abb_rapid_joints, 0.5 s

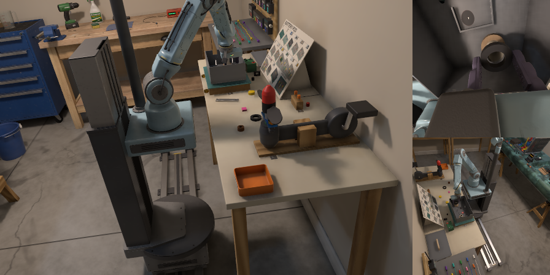R joints -9 33 44 116 -38 41 -32, 385 332 940, 0 17 -98, 100 1 0, 46. Torso joints 500. Base. Camera 214 -1300 1539, 1 85 -52, 99 -8 -11
MoveAbsJ [-9.3,32.6,44.3,115.9,-37.5,40.7,-32.0], vmax, fine, tool0;
g_MoveTo 46.2;
Set_torso [499.7];
Set_base [0.0,0.0,0.0];

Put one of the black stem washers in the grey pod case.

MoveAbsJ [-12.6,35.0,40.2,117.4,-39.9,35.7,-27.6], vmax, fine, tool0;
g_MoveTo 37.2;
Set_base [0.0,-0.2,0.0];
